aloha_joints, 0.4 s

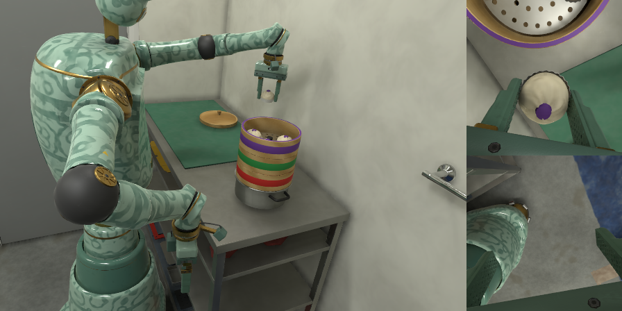R joints 46 90 -83 133 78 -72 71, 239 -380 892, -1 -1 -100, 1 -100 1, 110. L joints 102 18 -76 66 140 -136 -16, 559 126 1195, 1 0 -100, -90 43 -1, 50. Torso joints 394. Base. Camera 182 -1014 1579, 21 86 -47, 98 -18 10
[1.773, 0.316, -1.332, 1.146, 2.445, -2.372, -0.285, 0.46, 0.800, 1.574, -1.457, 2.323, 1.368, -1.253, 1.236, 1.00, 0.394, 0.000, 0.000, 0.000]

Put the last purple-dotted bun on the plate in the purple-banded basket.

[1.876, 0.043, -1.349, 0.819, 2.486, -2.406, -0.301, 0.45, 0.800, 1.574, -1.457, 2.322, 1.370, -1.253, 1.235, 1.00, 0.394, 0.000, 0.000, 0.000]
